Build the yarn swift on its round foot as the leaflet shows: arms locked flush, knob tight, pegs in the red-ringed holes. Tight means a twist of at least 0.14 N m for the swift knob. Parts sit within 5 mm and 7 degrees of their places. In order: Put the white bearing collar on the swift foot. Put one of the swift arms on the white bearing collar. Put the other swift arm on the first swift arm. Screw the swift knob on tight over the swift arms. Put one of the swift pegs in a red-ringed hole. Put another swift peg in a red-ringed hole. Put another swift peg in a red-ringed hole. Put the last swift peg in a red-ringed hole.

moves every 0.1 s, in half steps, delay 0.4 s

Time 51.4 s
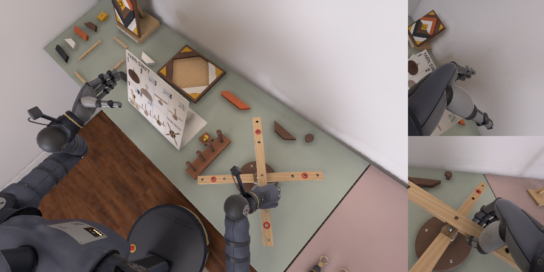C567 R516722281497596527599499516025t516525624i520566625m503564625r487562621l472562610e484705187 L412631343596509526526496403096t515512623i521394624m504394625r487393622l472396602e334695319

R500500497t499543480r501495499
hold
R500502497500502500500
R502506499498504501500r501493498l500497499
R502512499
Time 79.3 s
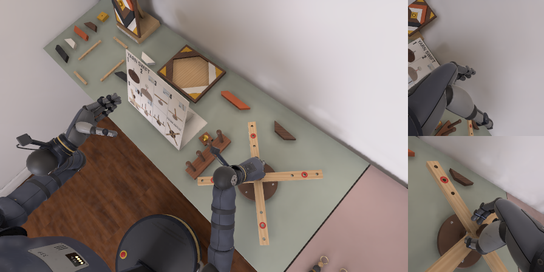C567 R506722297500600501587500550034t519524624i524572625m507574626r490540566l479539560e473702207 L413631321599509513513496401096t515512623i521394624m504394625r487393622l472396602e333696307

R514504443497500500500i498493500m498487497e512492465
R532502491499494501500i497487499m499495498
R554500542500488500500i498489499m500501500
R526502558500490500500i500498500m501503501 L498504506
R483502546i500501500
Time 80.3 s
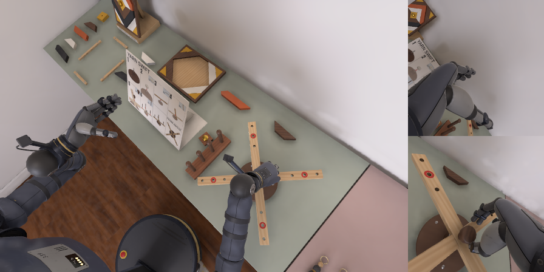C567 R516722295499600500583501556044t505512624i523571625m506572625r490540566l479539560e476698206 L414631320599509513513497401096t515512623i521394624m504394625r487393622l472396602e334696307

R517498459t498499500
R540500458500500500500t497497501 L501500493
R542502449
R529504440m497488497
R524504443499502501500t499500500i498494500m498487497
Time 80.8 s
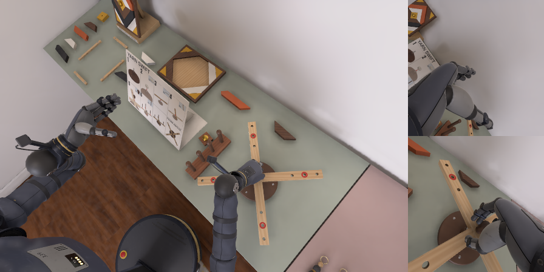C567 R506722295500600501578500562036t517523624i524572625m509577626r490540566l479539560e475701202 L413631320599509513513497401096t515512623i521394624m504394625r487393622l472396602e333696307

R535502494499494501500i497487500m499495499
R546500551500488500500i498489500m500501501
R515502561500490500500i500498500 L496504504
R476504543i500501500 L499504504
R464500538
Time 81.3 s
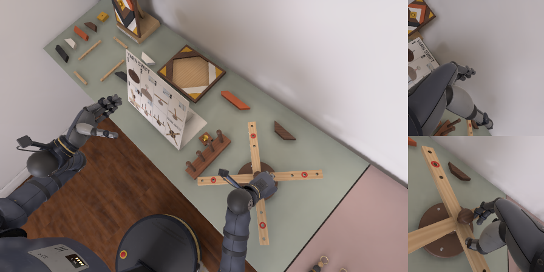C567 R517722285500600500578500563035t515521625i524573626m506569624r490540566l479539560e478699194 L414631319599509512513497401096t515512623i521394624m504394625r487393622l472396602e334696307

R460498542501498499500t510505500
R443500511501492499500t512511500i500501500e493506507
R433504470500488500500t508512499
R470504455t501503500
R520498462501498501500t498499500 L502496489
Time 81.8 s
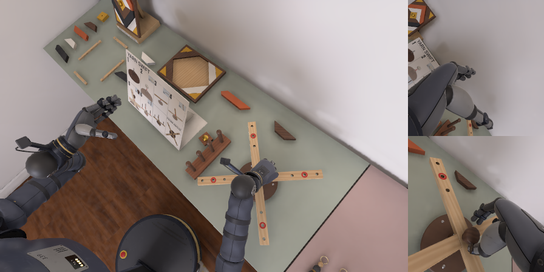C567 R513722298500600500574500567043t512513625i523572626m506572625r490540566l479539560e476698206 L413631319599509513513497401096t515512623i521394624m504394625r487393622l472396602e333696307

R538500470
R540502474
R530504487t499499500m497489498 L504502493
R523504502m498488497
R510502506i500497499m499491498 L497498495
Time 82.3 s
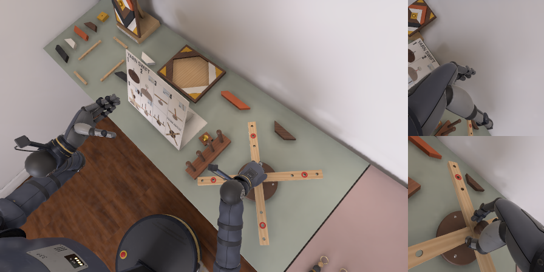C567 R508722293500600501569500572040t516522624i523572626m509581627r490540566l479539560e477699198 L413631321599509513513496401096t515512623i521394624m504394625r487393622l472396602e333696307

Ri500498499m500497499 L496500499
Rm501502501
R497500500m501503501 L497502497
Rm501503501 L498500496
R498500496m500502500
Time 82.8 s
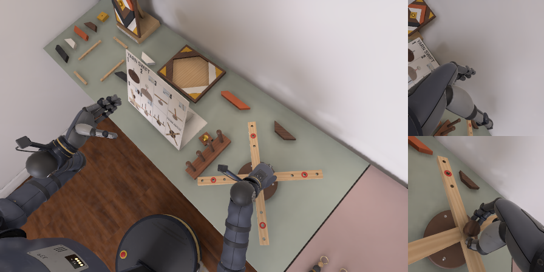C567 R514723293500600500570500571034t515521624i524572625m505569624r490540566l479539560e478698199 L414631320599509513513496401096t515512623i521394624m504394625r487393622l472396602e334696307

R498500493m500501500
R492500488
R488500481
R494502476
R503502470m500496499
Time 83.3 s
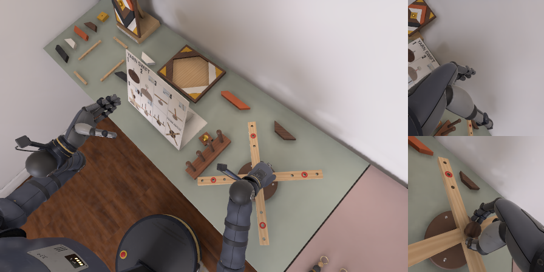C567 R513722293500600500570500571036t515521624i524572625m506572625r490540566l479539560e478698199 L413631320599509513513496401096t515512623i521394624m504394625r487393622l472396602e334696307

R510502458i499493500
R517504456i498489500m500494499
R533504500i498485499m500499500
R540504551i499486498
R509502559i500498499
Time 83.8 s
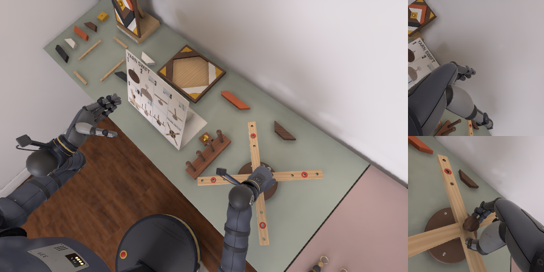C567 R514722288500600501570500571042t515521624i525583626m507573625r490540566l479539560e478698193 L413631321599509513513496401096t515512623i521394624m504394625r487393622l472396602e334696307

R470502540i500503500m500501500
R458498535t503502500i500505501
R459498541t509505500
R443500511501500499500t511511500
R433504470t507512499
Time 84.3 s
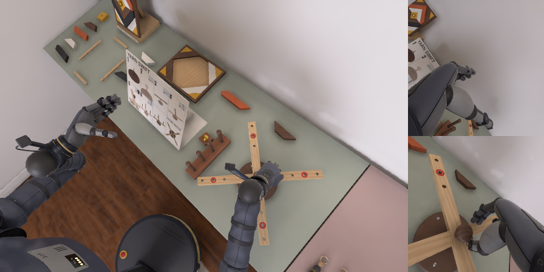C567 R518723294500600499570501571038t507517624i523569625m507572625r490540566l479539560e478697201 L414631321599509513513496401096t515512623i521394624m504394625r487393622l472396602e334696307

R472504456t501503500
R522500463t498499500
R545500465
R550502456 L503502497
R538504445m497488498 L507500493
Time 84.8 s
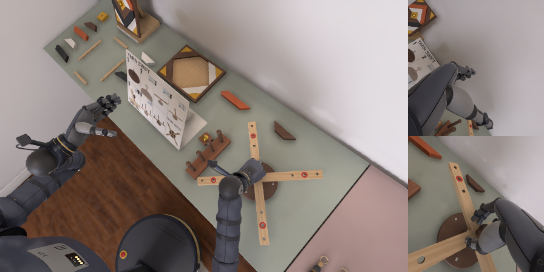C567 R505723295500600500569500572033t518524624i523572625m507573625r490540566l479539560e476701199 L413631321599509513513496401096t515512623i521394624m504394625r487393622l472396602e333696307

R530504446i499494499m498488497 L502498489
R534502495i498487499m499495499
R539500553i499490498m500501500 L494500498
R508500563i500498500 L495504506
R470502543i500502500 L498504506
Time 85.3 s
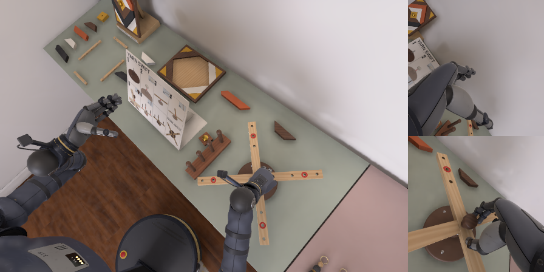C567 R515723285500600500570500572038t516522624i524578626m506571625r490540566l479539560e478699191 L414631320599509513513496401096t515512623i521394624m504394625r487393622l472396602e334696307

R460500536m500501501
R458498538t510504501
R440500511t514510500e491508510
R433502473t509513500 L496504507
R472504456t501503500 L500500497
